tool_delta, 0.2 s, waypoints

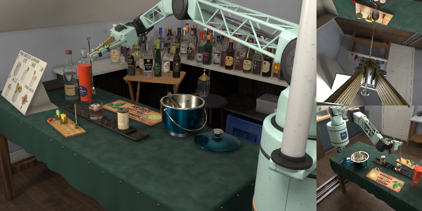R -307 365 1669, -69 38 -61, 69 9 -72, 3. Base. Camera 1470, 0 35 94, 100 -1 0

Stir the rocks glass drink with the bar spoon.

R516490504508491511497 B500500500
